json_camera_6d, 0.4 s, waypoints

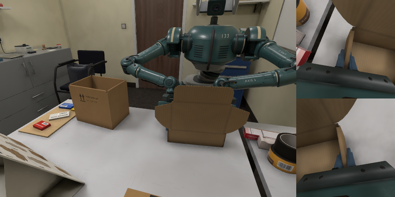R 97 136 743, -7 99 -11, -99 -5 16, 9. L 313 146 704, -6 99 -11, -99 -4 16, 9. Base. Camera 478, -2 -90 -43
{"right": {"position": [0.097, 0.136, 0.743], "rotation": [-0.152, -0.122, -0.981, -0.986, -0.053, 0.160], "gripper": 0.009}, "left": {"position": [0.313, 0.146, 0.704], "rotation": [-0.155, -0.120, -0.981, -0.986, -0.044, 0.161], "gripper": 0.009}, "base": [0.000, 0.000, 0.000]}

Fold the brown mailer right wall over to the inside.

{"right": {"position": [0.073, 0.143, 0.730], "rotation": [0.111, -0.126, -0.986, -0.989, 0.081, -0.122], "gripper": 0.001}, "left": {"position": [0.288, 0.123, 0.757], "rotation": [0.113, -0.123, -0.986, -0.989, 0.082, -0.124], "gripper": 0.005}, "base": [0.000, 0.000, 0.000]}
